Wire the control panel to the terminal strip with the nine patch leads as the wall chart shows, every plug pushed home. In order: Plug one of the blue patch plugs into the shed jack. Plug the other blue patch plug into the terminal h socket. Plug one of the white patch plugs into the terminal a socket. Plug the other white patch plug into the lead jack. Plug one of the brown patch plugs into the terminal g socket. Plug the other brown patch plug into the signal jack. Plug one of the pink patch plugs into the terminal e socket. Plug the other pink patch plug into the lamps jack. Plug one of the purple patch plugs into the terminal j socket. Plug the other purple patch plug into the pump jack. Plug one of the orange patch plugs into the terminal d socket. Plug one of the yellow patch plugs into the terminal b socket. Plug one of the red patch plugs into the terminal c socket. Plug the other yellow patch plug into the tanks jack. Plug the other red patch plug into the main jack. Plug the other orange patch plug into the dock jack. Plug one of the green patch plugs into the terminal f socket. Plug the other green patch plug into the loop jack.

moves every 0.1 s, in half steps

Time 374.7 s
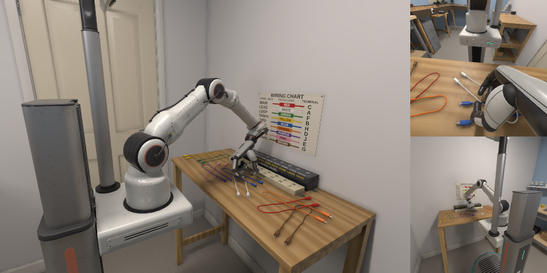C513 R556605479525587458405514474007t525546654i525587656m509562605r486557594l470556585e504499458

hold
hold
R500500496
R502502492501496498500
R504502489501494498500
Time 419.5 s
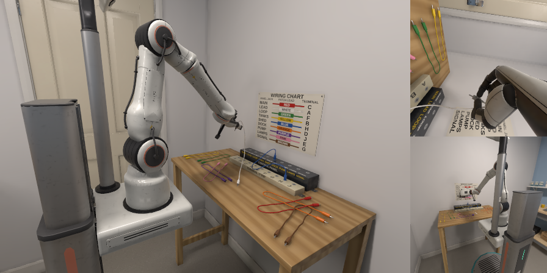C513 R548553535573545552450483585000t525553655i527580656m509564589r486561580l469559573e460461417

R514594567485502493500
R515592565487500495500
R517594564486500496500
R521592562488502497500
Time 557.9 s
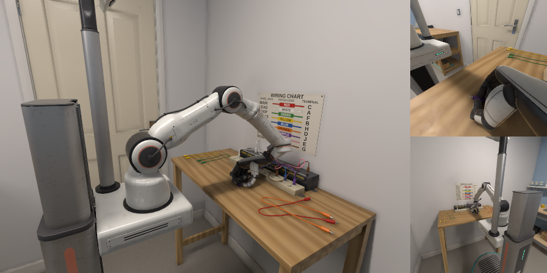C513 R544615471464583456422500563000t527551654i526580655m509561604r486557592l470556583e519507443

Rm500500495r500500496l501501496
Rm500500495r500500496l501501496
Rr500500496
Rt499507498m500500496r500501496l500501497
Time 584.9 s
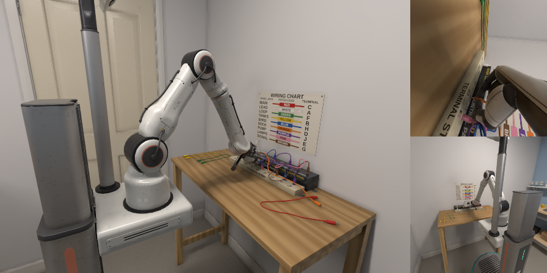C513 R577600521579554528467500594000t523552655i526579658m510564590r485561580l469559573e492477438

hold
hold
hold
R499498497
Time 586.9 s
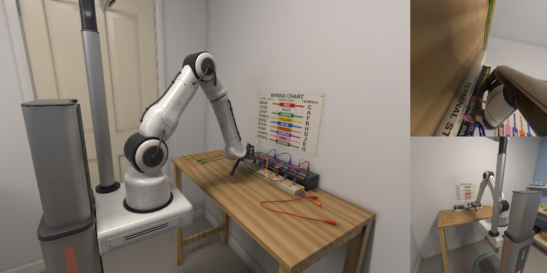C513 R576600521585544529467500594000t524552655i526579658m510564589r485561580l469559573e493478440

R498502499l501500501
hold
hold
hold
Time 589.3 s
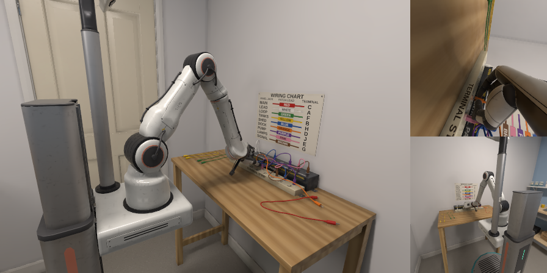C513 R576603520583549528468500595000t522551655i526580658m510564589r486562580l468559572e494478440

Rt500496500i500504500
hold
R498496499t501500500i500502500m500498507r500500504l500499502
Ri500501499m500497510r500497508l501497508
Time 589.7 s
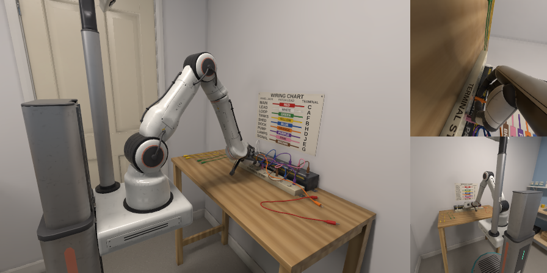C513 R576603521583549528468500595004t523548655i526584658m510563591r486561581l468559573e494479440

Rt502501500m499499512r500498505l501498505
R499494497m499500508r500497507l502497505
R501486498m500500503r500498506l501498504
R505470499m500500503r500498505
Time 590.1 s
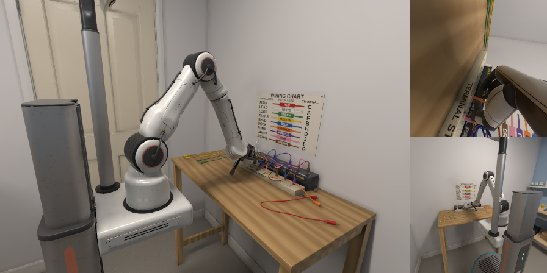C513 R576601521583549529467500595003t524549655i526585657m509561603r486557590l470554581e493478440

R507460500r500500503l501500502
R505470499r500500502l501501502
Rm500501501
hold
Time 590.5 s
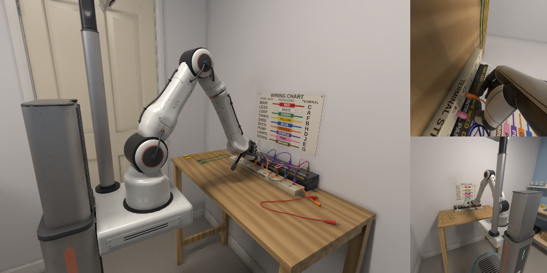C513 R578596521583549528468500595003t524549655i526585657m509562605r486557594l470555584e491475437

Rt500503500i500497500l500501501
Rt500505500i500495500
Ri500495500
Rt500504500i501495500
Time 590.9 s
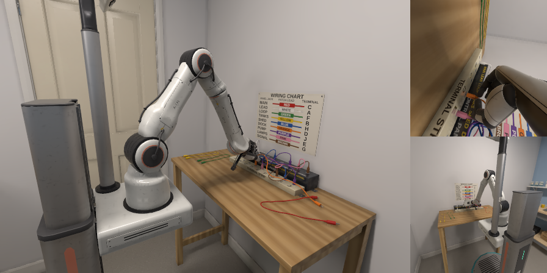C513 R578596521583549528468500595000t525553655i526580657m509562605r486557594l470556585e491476437

Rt500503500i501495500
Rt500504500i501495500
Rt500503498i500496498
Rt502512493i502487492m500500497r500501497l500500497
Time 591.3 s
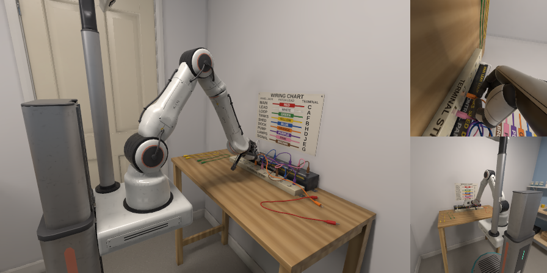C513 R578596521583549528468500595000t524555655i526577657m509562605r486557594l470556584e491475437

Rt503520488i504480487m500499495r500500496l501500496
Rt503522488i504479487r500500496l501501496
Rm500500495r500500496l501501496
Rm500500495r500500496
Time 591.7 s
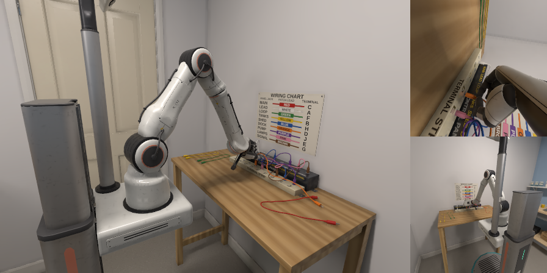C513 R578595521583549529468500595000t523559653i527574655m509562598r486557588l470557579e490475437

R497506498t504517491i503483490m500500496r500501496l500501497
R498510496t503514493i502486492m500500496r500501496l500501497
R498516496t503511494i502488493m500501496r500501496l500501497
R496520495t503510495i502489494r499501498
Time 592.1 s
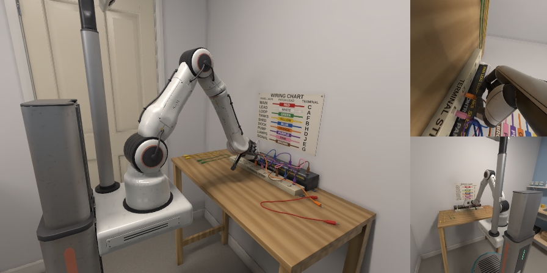C513 R578596521583548529467500595000t523558653i528574656m509562593r486558583l470558575e491476438

R494524494
R497524493t503512494i500488493m500501501r499501500
R499522495
R500522496t504513494i501487492r500501500
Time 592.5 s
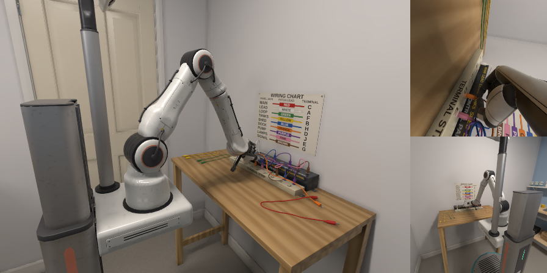C513 R577597521583548529467500594000t521559653i527574656m509563593r485559583l469558575e492476438

R504522498
R503522495t506514493i502485491m500500499r500501499
R498524492499500502500
R496524491
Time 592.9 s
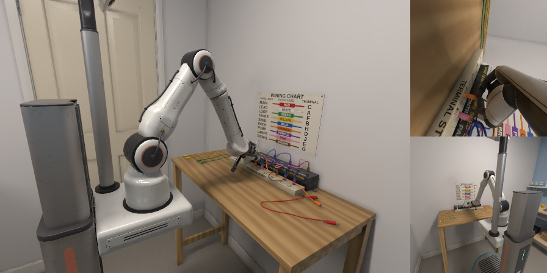C513 R578598521583548529467499594000t519559652i528574656m509563592r486560582l469558575e492477438

Rt507515493i502484490m500500499
hold
Rt508516492i503483489m500500499r500501499l500501499
hold
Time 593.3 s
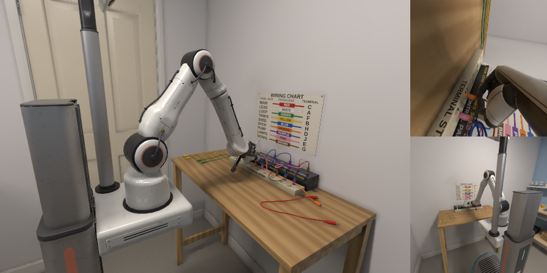C513 R578598521583548529467500594000t519559652i527574656m509563591r486560582l469559574e492477438

R499516495
R500508496t507510495i502489493m500500503r500499502l501499502
R499500497t506501500i500499498m499500509r500497508l501499505
R499500497t504490502i498510500m500499508r500498506l501498505
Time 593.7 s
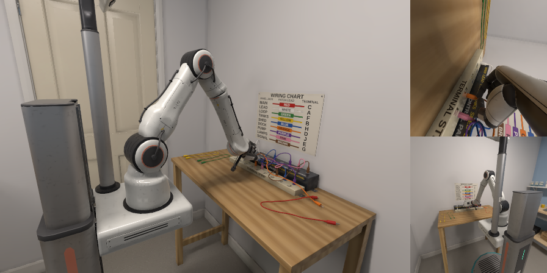C513 R578597521582549529467500594000t520557653i527576656m509563598r486558587l469558577e492476438

R499500497501500498500t505489503i498511501
Rt504490502i498510501m500500503r500500503l500499502
Rt501496501i499503501m499500503l500500502
Rt501498500m499500503r500500503l500500502
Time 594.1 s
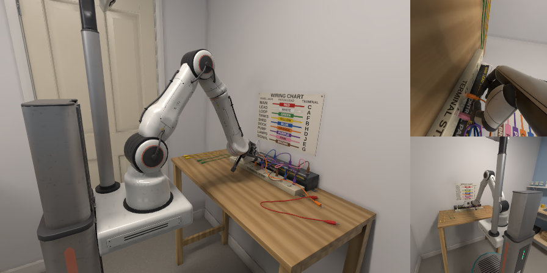C513 R578598521583548529467500594006t525547655i525587657m509562602r486558590l469557581e492477438

Rm500500503r500500503l500500502
R496496495i500499500m500500503l500500502
R491496492t499500500r500499502l501500502
R485492491
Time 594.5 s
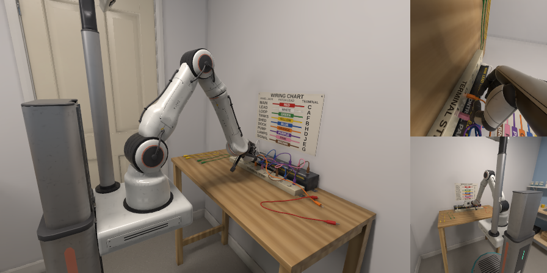C513 R576597520583548529467500594006t525547655i525586657m509562605r486557594l469557583e491476438

R479488488t499499500i500501499l501499501
R473478486l500499501
R467472489502500501500
R454460503506496506500
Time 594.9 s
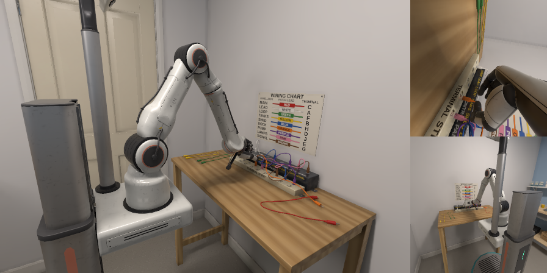C513 R570593519582549530467498594007t524546655i525587656m509562605r486557594l469556584e486472435

R441454516512494512500
R428446531519492523500
R422444544523488532500
R425444548522488537500
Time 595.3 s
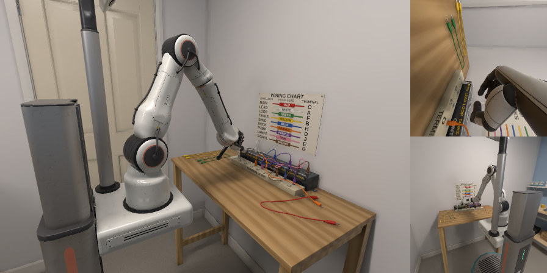C513 R554582527570558542463479590007t524546655i525587656m509562605r486557594l469556584e477467430

R430450547520488540500
R435458545516488543500
R438466545514486546500
R438472545512486547500
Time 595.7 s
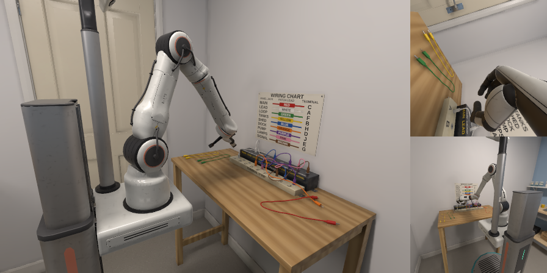C513 R538574538545571554466458584007t524546655i525587656m509562605r486557594l469556584e473465428

R441480544504486547500
R441488544501486549500
R441496544496488549500
R439504543492488549500
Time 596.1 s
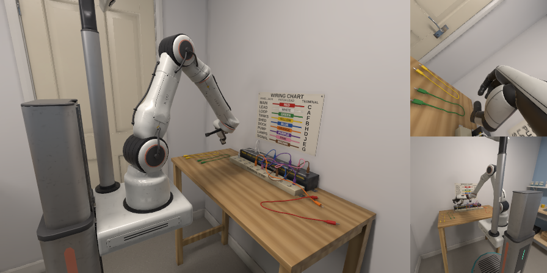C513 R524574548513582555476449582007t524546655i525587656m509562605r486557594l469556584e474466431

R440510541490488548500
R440518541486488547500
R442526542481490547500
R441532544478490545500
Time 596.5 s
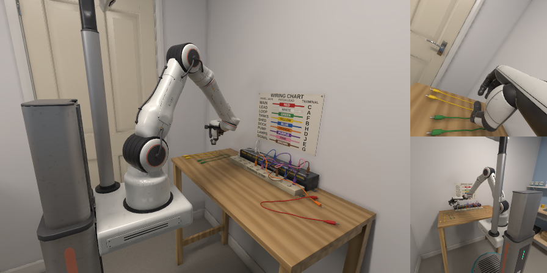C513 R509579556479588543487454588007t524546655i525587656m509562605r486557594l469556584e479471440

R441538544473492542500
R435544545469492540500
R432552548467494539500
R427560547466494533500
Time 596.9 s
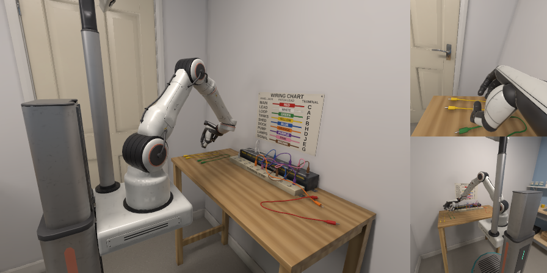C513 R494589566451585519493474596007t524546655i525587656m509562605r486557594l469556584e484481454

R427564545467494527500
R435564534473496519500
R451560520481498512500
R468552506491500507500
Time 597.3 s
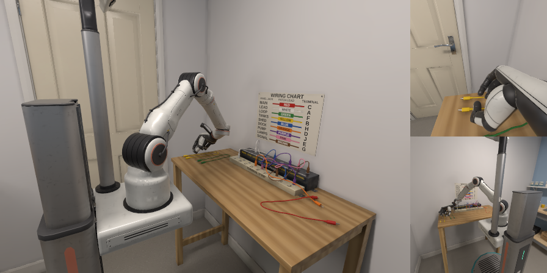C513 R481603571440580501491492599007t524546655i525587656m509562605r486557594l469556584e485493467

R481540496
R491520495
R498504496
R499498497501500498500
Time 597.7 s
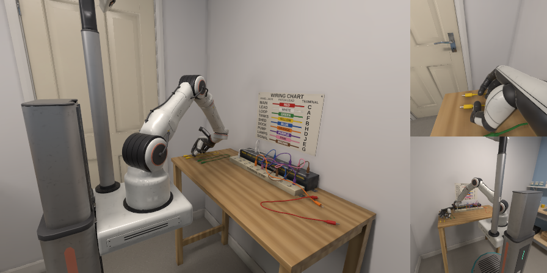C513 R479607571440580502492492599007t524546655i525587656m509562605r486557594l469556584e485495469

hold
R496500495
R481504489
R468510483501502498500
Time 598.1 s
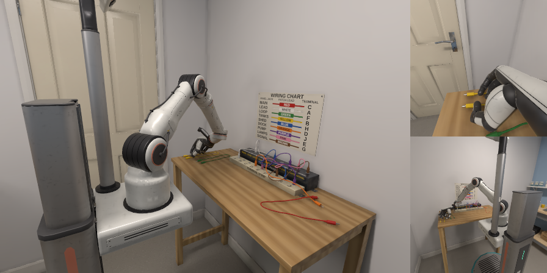C513 R477608570440580502492492599007t524546655i525587656m509562605r486557594l469556584e485495469

R466514482
R471520482
R483522490
R491520495
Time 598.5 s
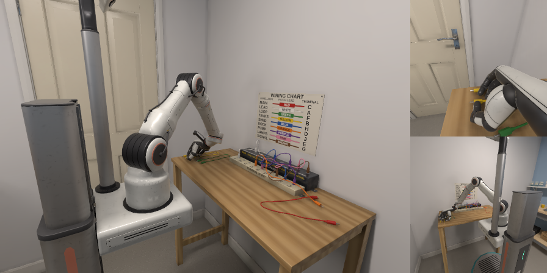C513 R472613567440580502493492599007t524546655i525587656m509562605r486557594l469556584e482494469

R498514496
R499510497
hold
hold
Rt498504501i500495500
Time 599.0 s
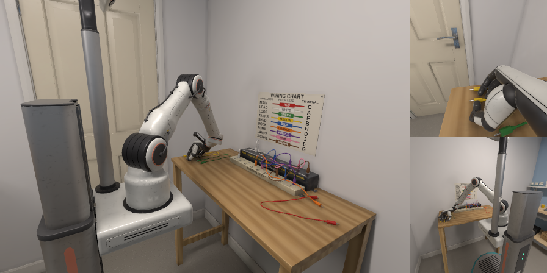C513 R472614567441580502492492599007t526547654i525587656m509562605r486557594l470556584e483495470

hold
hold
Rt498503500i501495500
Ri501495500
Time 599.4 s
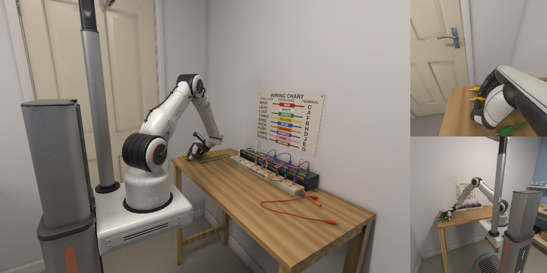C513 R472614567441581502492492599000t526550654i526583657m509562605r486557594l470556584e483495470

Rt498498501i500498500
R498504496t498501499i500497498m500500499r500500499
Rt499505498i501494497m500500496r500500496l501501496
Rt499508497i501491496m500500495
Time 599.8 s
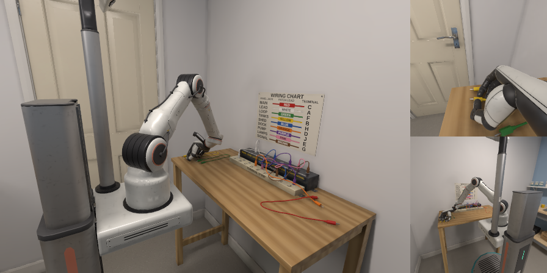C513 R471614567441581502493492599000t526551653i526580656m509562603r486557592l470556583e483495470

Rm500500495r500500496l501501496
Rm500500495r500500496l501501497
Ri501493497m500500496r500500496l501501497
Rm500500496r500501496l500501497
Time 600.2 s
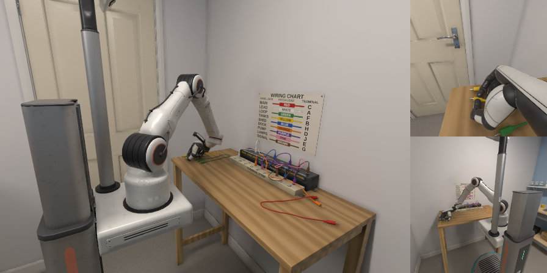C513 R472614567441580502493492599000t526551654i526579656m509562597r486557587l470557578e483495470

Rt499508497m500500496r500501496l500500497
Rm500500496r500501496l500501497
R499492497m500500496r499501496l500501497
R499472497
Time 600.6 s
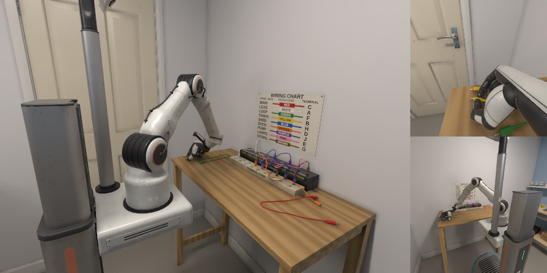C513 R471614567441580502492492599000t525551654i526579656m509562592r486558582l470559574e483494470

R510446495508500495500t500507497m500502498r499502498l500501498
R529428487517500487500t500506498i501494498m500502498
R553426478525502478500t500505498i501495498r500502499
R577434469531502467500t500506497i501494497r500502499
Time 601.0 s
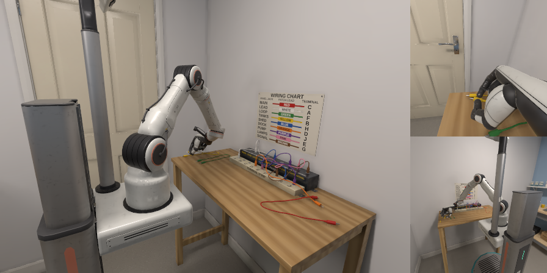C513 R478601566449585512492481598000t525551655i526578657m509564589r486560580l469560572e481485461

R590446463532502459500t500507497
R592456464530500455500t500508496i501493496
R585464467527498451500
R582468468524498449500t501509496i502492496
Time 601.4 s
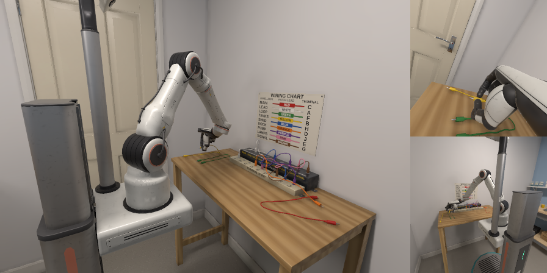C513 R499591560479592534483463591000t525551654i526578657m509564589r486561579l469560572e479475448

R577472469519498449500
R574476470516498447500
R574480470511500446500
R577482469510500445500
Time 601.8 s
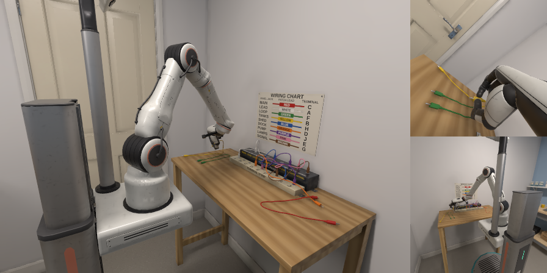C513 R518586554514588545467461586000t525552655i527579657m509564589r486561579l469560572e477470440

R577484469505498445500t500508497i501493496
R582486468501500444500t500509496i501492496
R587488468498500445500t500508496
R592492467495502446500
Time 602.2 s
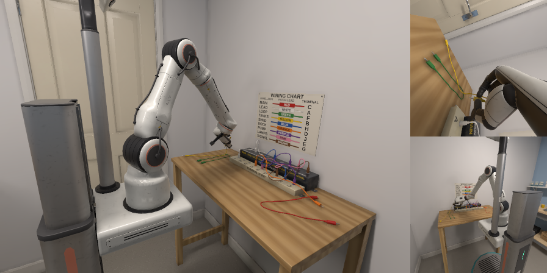C513 R538582548548574548452476585000t525552655i527579657m509564589r486561579l469560572e476468436

R600500469493504449500t500507497i501493497
R607510473490504454500t500508496i501492496
R588528485491504469500
R556548501493502484500
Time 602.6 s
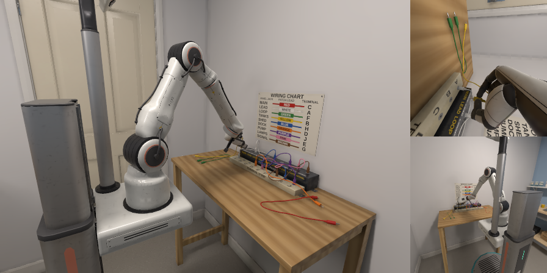C513 R560584542569558543449496586000t525552655i526579657m509564589r486561579l469560572e482471438

R525554508495500492500
R509546505
R497526501
R497512498
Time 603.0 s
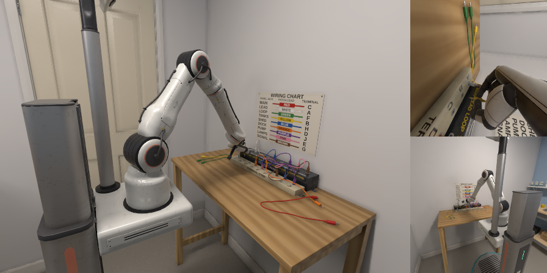C513 R564594544571557542449500586000t525552655i526579657m509564589r486561579l469560572e488476443

Rt500506497i501494497
Rt500504498i501496498
Rm500500501r500500501l500499501
R498502499m500500502l501499501
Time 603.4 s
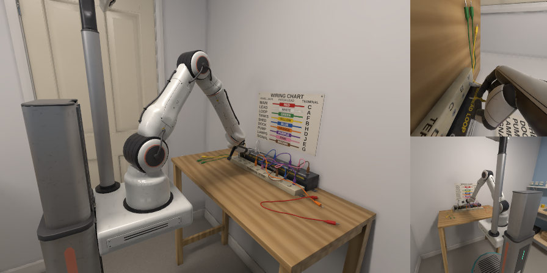C513 R564594544571557542449500586000t525552655i526579657m509564589r486561580l469559572e488476443

R497510501
R499516502
R498518499
R498514499
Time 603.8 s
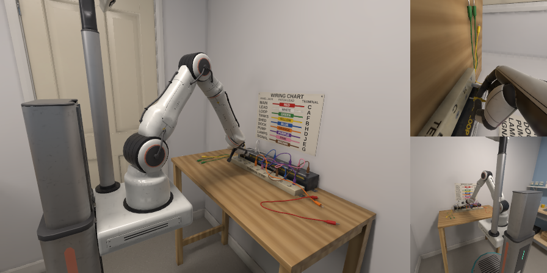C513 R564598544571557542449500586000t525552655i526579657m509564591r486561581l469559573e489478445

R498512496
R499508497
R499506497
hold
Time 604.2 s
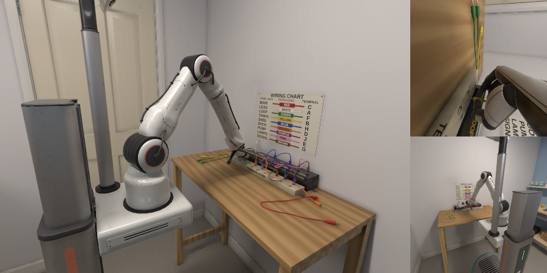C513 R564600544571557542449500586000t525552655i526579657m509564591r486561581l469559573e490479446

hold
R499500497
R499502495502500501500t501506498i501494497
R499504495503500502500t501506497m500500499
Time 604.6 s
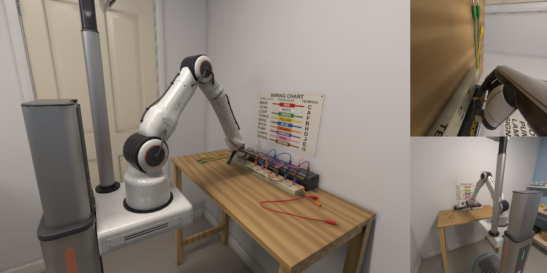C513 R564601544571557542449499586000t525552655i526579657m509564591r486561581l469559573e491480446

R499506495505500503500t501507497i501493496r499500499
R500508493t501508496i501492495
R501510494502500501500t502510496i502491495l500501499
Rt502511495i502489494r500501499
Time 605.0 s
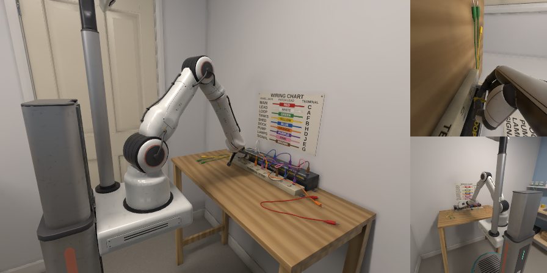C513 R564602544570557544449497586000t524552655i526579657m509564590r485560580l469559573e492481446

R498508496t503512494i502488493m500500499
R494504494t503514494i503487493
R496504495
R499504497
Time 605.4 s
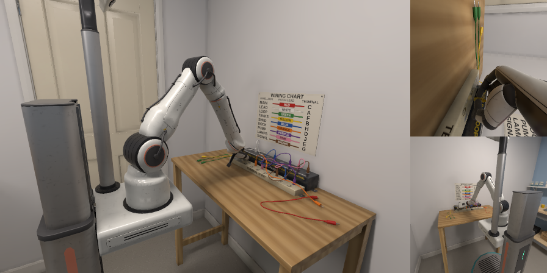C513 R564602544570557544449496586000t524552655i528579657m509564589r486561580l469560572e492481446

Ri501486492
hold
hold
R499502497
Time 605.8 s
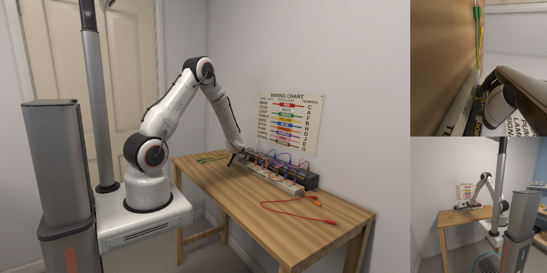C513 R564603544570557544449496586000t523552655i526579657m509564589r486561580l469560572e492481446

Rt505516492i503484490
R498500499499500495500t506521489i504480487
R497498501496500491500t504516492i503484490
Rt501506498i501494497
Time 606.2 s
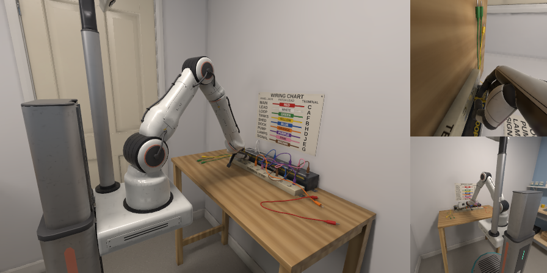C513 R564603544572555543449499586000t523552655i526579657m509564589r486561580l469560572e492481447

Rt500499500i500501500
Rt500498500i500502500
Rt500498500i500503500
Rt500497500i500503500
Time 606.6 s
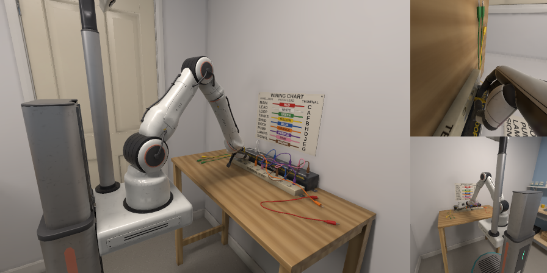C513 R564603544572555543449500586000t523550655i526581657m509564589r486561580l469560572e492481447

Rt500496500i499503500
hold
Rt500499500i499502500m500500501r500500501l500500501
Rt500501500
